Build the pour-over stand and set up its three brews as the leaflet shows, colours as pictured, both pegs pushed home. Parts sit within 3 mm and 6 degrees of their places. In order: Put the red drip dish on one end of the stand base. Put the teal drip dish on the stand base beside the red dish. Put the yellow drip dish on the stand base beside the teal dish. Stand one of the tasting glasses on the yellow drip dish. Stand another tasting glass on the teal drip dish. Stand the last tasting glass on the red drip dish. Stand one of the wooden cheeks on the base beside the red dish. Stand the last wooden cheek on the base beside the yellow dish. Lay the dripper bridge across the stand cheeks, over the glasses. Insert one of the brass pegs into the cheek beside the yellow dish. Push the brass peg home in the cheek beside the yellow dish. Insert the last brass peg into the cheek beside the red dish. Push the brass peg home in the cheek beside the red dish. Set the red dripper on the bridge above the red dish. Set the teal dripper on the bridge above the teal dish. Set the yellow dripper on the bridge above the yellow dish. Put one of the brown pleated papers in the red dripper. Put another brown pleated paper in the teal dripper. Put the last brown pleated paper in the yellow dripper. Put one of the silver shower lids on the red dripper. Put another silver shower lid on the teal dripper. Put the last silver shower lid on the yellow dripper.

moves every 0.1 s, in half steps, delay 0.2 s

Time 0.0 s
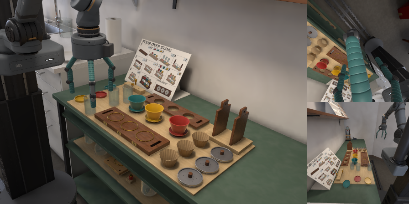C527 R453597447500600500428500431128e411501481

hold
B501500502
B502500507
B504500514
B506500521
B508500527
B510500534
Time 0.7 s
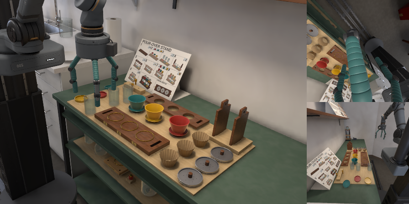C527 R455597448500600500429500430128e412501482

B512499541
B514498547
B516498552
B518497557
B521496562
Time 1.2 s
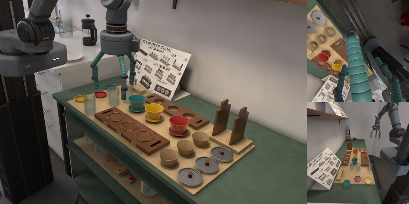C527 R474597462500600500441500419128e424502488

B523495567
B524493571
B525491575
B526489578
B527486580
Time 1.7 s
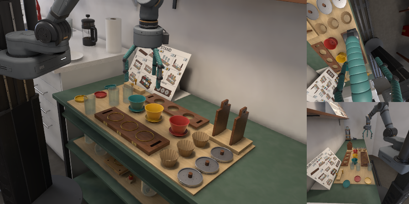C527 R497597487500600500462500407128e443502499

B527484583
B527483584
B526481584
B525478585
B524477585
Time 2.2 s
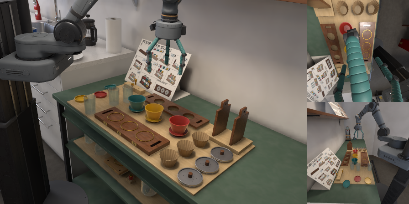C527 R514597516500600500489500401128e460502515

B522476584
B519476582
B517476580
B515475578
B513476575
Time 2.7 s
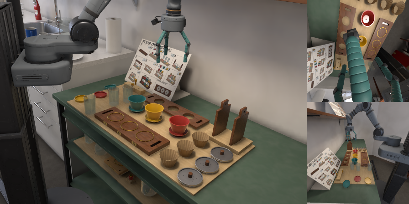C527 R520597553500600500524500403128e469502532

B511477571
B508478568
B506480563
B505482557
B504484552
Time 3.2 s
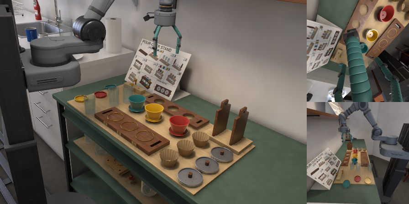C527 R513597577500600500547500412128e469502545

B503486546
B502488541
B501490535
B500492528
B500494521
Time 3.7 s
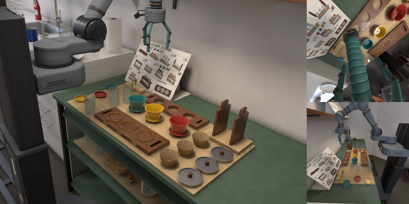C527 R501597593500600500564500423128e464502553

B501496514
B500498507
hold
hold
hold
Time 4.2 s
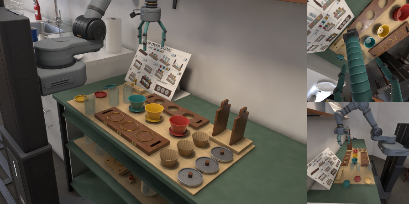C527 R496597598500600500568500427128e461501556

hold
R500502500
R500510500e500510500
R500524500e500524500
R500538500e500536500
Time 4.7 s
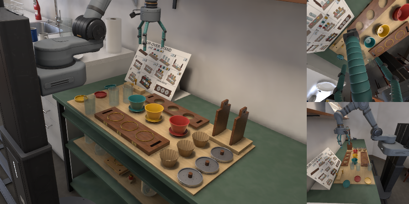C527 R496597598500600500568500427128e461501555

R500550500e501542502
R500550500e501544502
R500544500e500542500
R500538500e498540500
R500538500e498540500
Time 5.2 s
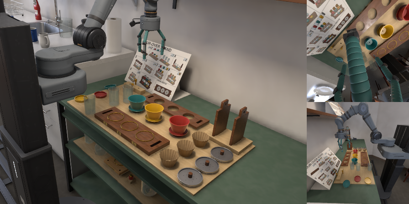C527 R496609597500600500568500427128e462511556

R500542500e500542500
R500542500e500542498
R500534500e499540498
R500518500e497528497
hold
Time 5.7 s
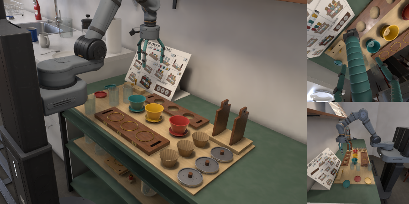C527 R496620597500600500568500427128e462522556

hold
hold
hold
R496502501500500500466
R470504505
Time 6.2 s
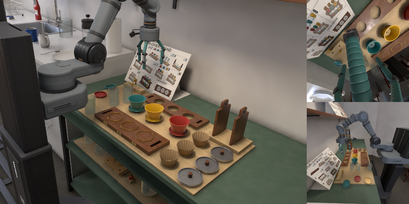C527 R496621597500600500568500427128e461526556

R440508510
R416514515
R403518518
R397520516
R397520516
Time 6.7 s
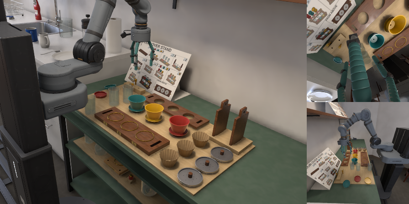C527 R485623599500600500568500427107e455523556

R397520516
R397520516
R397522518
R399522517
R399520517
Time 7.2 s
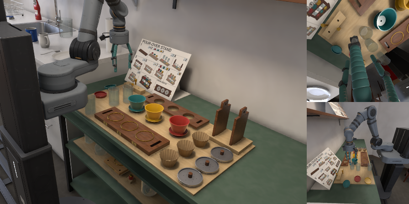C527 R455629604500600500568500427094e440520559

R402522515
R419530513
R440536508
R470534505
R491528502
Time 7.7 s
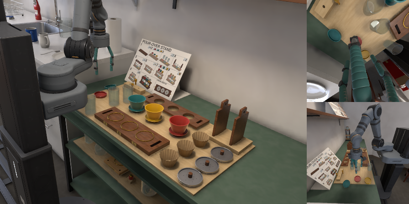C527 R430636607501600500568499427094e426521565

R500520500
R502512499
hold
R500502500
hold
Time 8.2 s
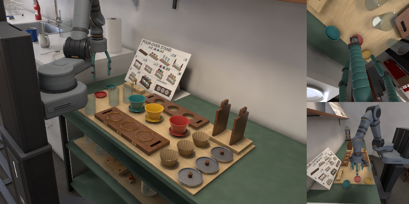C527 R428642608500600500568500427094e424523570

hold
hold
R504528499
R509558498500502502500
R508578500
R504584501502502500500
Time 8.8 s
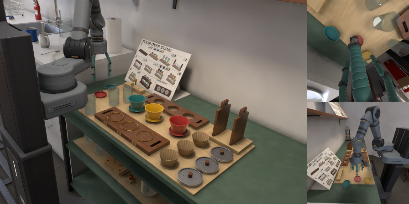C527 R428646607500600500568500427094e425524572

R499582498
R499574498502500500473
R500560500
R502546500
R500524500
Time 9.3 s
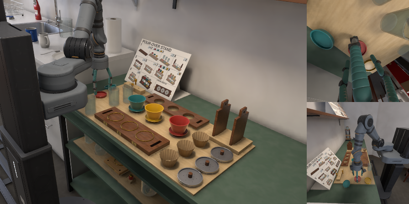C527 R429667607499600500567500426090e427536587

R498508500
hold
hold
R500468500
R500434500
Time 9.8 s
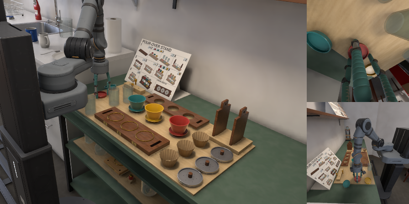C527 R429672607499600500567501426072e428541591

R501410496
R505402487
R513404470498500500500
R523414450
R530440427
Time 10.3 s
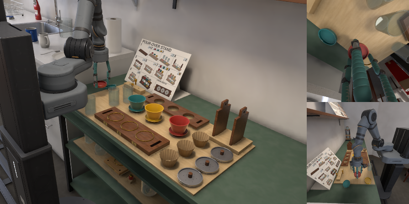C527 R430652606499600501567502426072e427529578

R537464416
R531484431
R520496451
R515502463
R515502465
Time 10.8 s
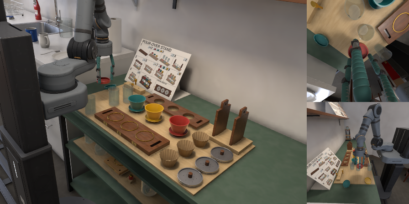C527 R437640588499600501567502426073e431518556

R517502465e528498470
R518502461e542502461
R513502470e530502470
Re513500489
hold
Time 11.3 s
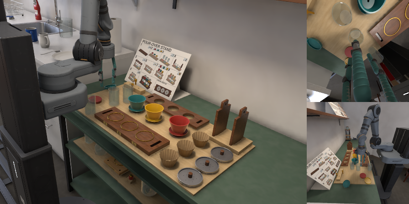C527 R441641580500600500567501426067e437517549

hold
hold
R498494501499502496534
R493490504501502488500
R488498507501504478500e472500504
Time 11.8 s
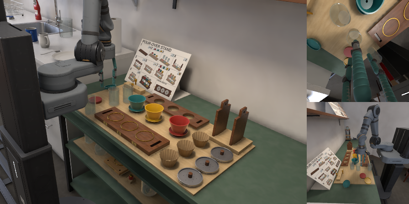C527 R442641578499600500567501426067e438517547

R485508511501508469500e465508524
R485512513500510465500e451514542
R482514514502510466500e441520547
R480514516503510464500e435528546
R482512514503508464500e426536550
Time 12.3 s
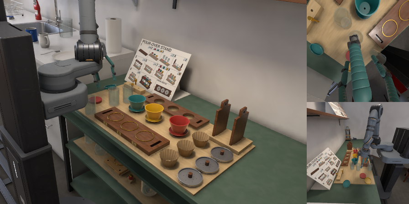C527 R439641581524597500561485422101e429518551

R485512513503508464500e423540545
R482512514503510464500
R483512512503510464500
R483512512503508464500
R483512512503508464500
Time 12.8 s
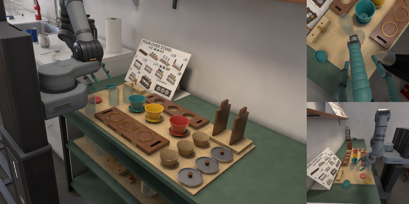C527 R434644584553585499547470417101e409528565

R483510512503508464500
R483510512500508465500
R483512512500506465500
R485522511501506469500
R487532509502504476500
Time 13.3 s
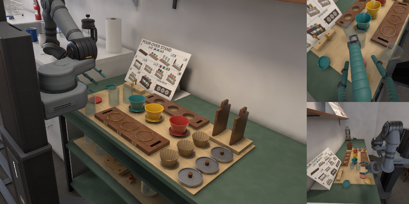C527 R429648588580560494526458413101e385546577

R493534504501502486500
R498528501
R500520498
R500512500
R500506502
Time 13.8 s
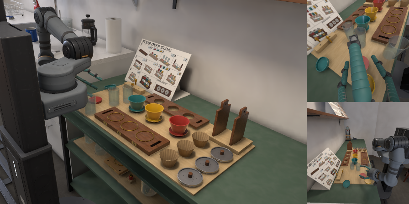C527 R427655589588547492516455412101e373563584

R500504500
hold
R500500500
hold
hold
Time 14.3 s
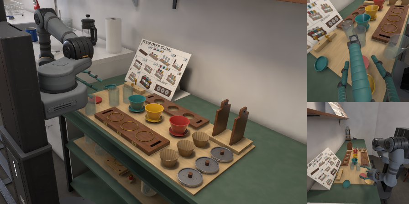C527 R427656589588548492517456412101e372565584

R504518501
R506536499502500499500
R506538499
R502530500
R500526500
R500524500
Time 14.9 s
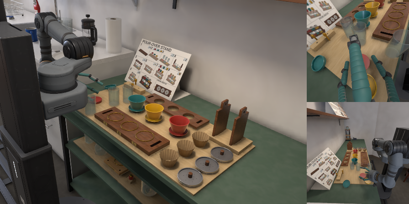C527 R428662590588547493516456411101e372570586

R500514500
hold
R500504500500500502490
R500504500500500502490
R500504500500500500490
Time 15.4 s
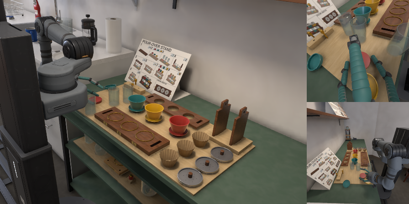C527 R428666589588547493516456411101e371574586

R502504500500500500486
R501502502
hold
hold
hold
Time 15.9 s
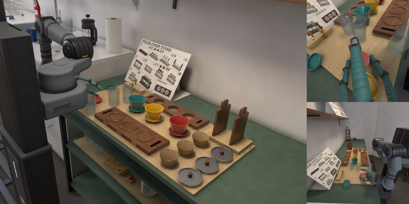C527 R428667589588547493516456411086e371574586

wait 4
R502470500
R501442502
R498446508503502505500
R497466514505508512500
R498482518510512519500
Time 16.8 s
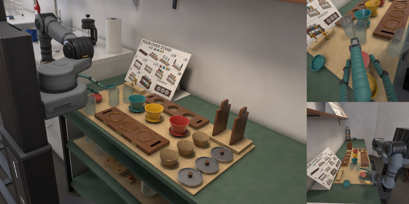C527 R428663590588547493516457411085e372568585

R497494520512516526500
R495500519514518528500
R494502523514516528500
R494504525516516529500
R494502525516516529500
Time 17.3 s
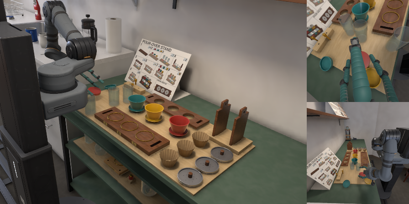C527 R427656594576565489513468406085e385555585

R494502525515516530500
R494502525513516530500
R494502525513518530500
R493502527515518530500
R495500528515516530500
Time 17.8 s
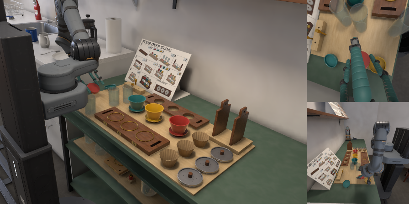C527 R425657600556582489507482402085e400545583

R496500526515516530500
R494500525515516530500
R493500527513518530500
R493500527513516530500
R493500527515516530500
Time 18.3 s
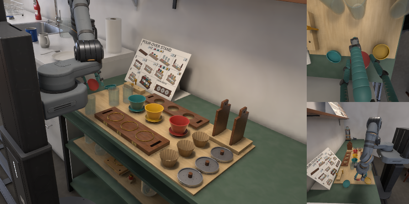C527 R423657608527596495493497400085e415539579

R494500525515516530500
R496502524516516529500
R497512522512514526500
R497524520509512521500
R497530514505506514500
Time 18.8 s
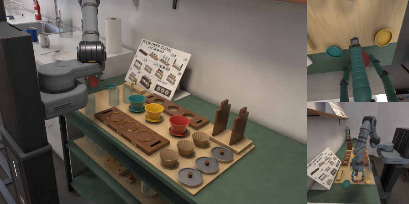C527 R421657615500600506477506403085e428537576

R499528504503502505500
R498520500
R499512498
hold
R500502498
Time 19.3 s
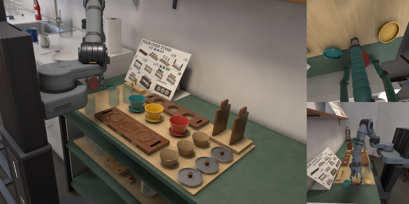C527 R421663618491599511471508405085e432542578

hold
hold
hold
R497514497
R497528495
R505522489
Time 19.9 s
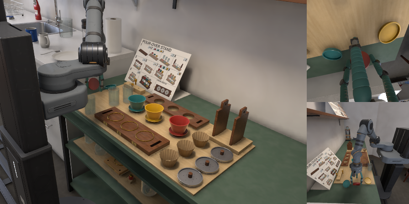C527 R421665618491599511471508405085e432543578

R515508481
R520500478498500500500
R522498477495500497500
R522502477491500494500
R520504478491500494500
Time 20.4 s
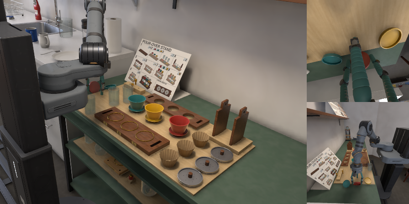C527 R423669614491599510471507404086e433545578

R520508478492500492500
R519510480494500492500
R512508486
hold
R500500500498500500500
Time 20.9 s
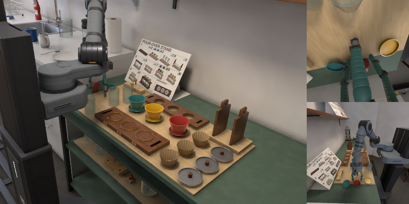C527 R429670609497600504472503404083e434544579

hold
hold
hold
hold
R500476502
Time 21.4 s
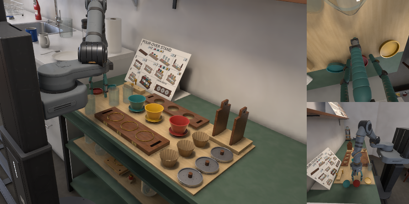C527 R429670608497600503472502404083e434544580

R494450507500498500511
R485440519499488498500
R475442533497478497500
R469442544497472497500
R466444545497470497500
